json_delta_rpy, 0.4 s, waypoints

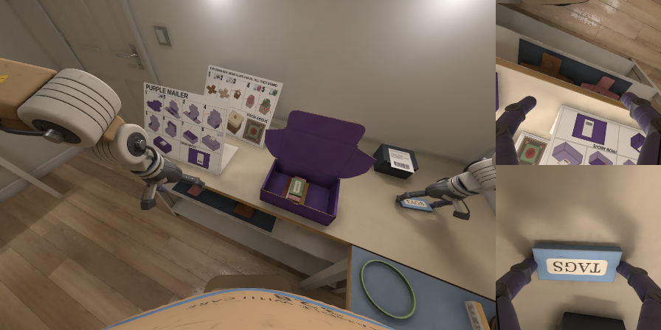R 394 -617 817, 20 -4 -98, 21 98 0, 93, tips 0 -57 147, 0 53 147. L 366 192 957, 26 -8 -96, 0 100 -9, 103, tips 0 60 146, 0 -59 147. Base. Head 0 49. Camera 99 -2 1366, 66 0 -75, 0 -100 0

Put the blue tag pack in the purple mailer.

{"right": {"position": {"x": -6.6, "y": 29.7, "z": 53.8}, "rotation": {"roll": -0.3, "pitch": -0.8, "yaw": -0.3}, "grip": 0.62, "thumb": {"thumb_x": 0.0, "thumb_y": 17.6, "thumb_z": 0.3}, "index": {"index_x": 0.0, "index_y": -27.1, "index_z": -1.9}}, "left": {"position": {"x": 0.1, "y": 0.7, "z": -0.1}, "rotation": {"roll": 0.1, "pitch": -0.3, "yaw": 0.6}, "index": {"index_x": 0.0, "index_y": -0.1, "index_z": -0.1}}, "base": {"forward": -0.1, "left": -0.2, "turn_left": 0.0}, "head": {"pan": 0.5, "tilt": -0.9}}
